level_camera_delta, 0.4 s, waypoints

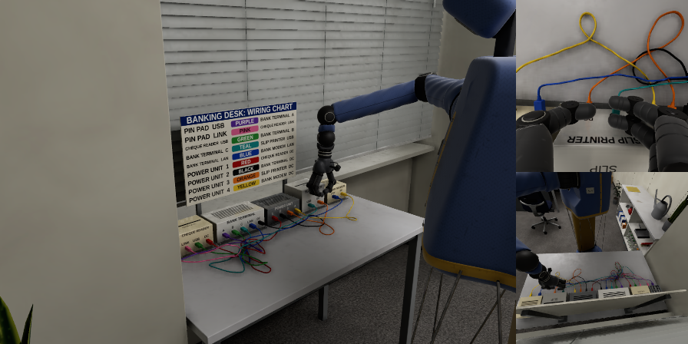R 278 639 1726, -5 100 -3, -77 -6 -64, 18, tips 0 -21 158, 15 19 159, -15 20 159. Camera 721, -1 29 96, 100 2 0

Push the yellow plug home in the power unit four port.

R430506440501500506501t500499501i500501501m500499500
